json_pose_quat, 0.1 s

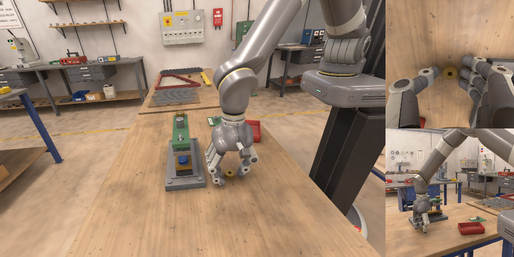R 533 384 873, 0 0 -100, 99 14 0, 45, tips 0 -35 176, 30 33 178, 0 33 178, -30 33 178. Camera 591 803 1261, 10 -87 -48, -99 -8 -7
{"arm": {"position": [0.533, 0.384, 0.873], "rotation": [0.002, 0.654, 0.757, 0.000], "gripper": 0.045, "thumb": [0.000, -0.035, 0.176], "index": [0.030, 0.033, 0.178], "middle": [0.000, 0.033, 0.178], "ring": [-0.030, 0.033, 0.178]}}

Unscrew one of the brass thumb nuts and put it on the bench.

{"arm": {"position": [0.533, 0.384, 0.875], "rotation": [0.001, 0.654, 0.757, -0.001], "index": [0.030, 0.032, 0.178], "middle": [0.000, 0.034, 0.178], "ring": [-0.030, 0.032, 0.178]}}
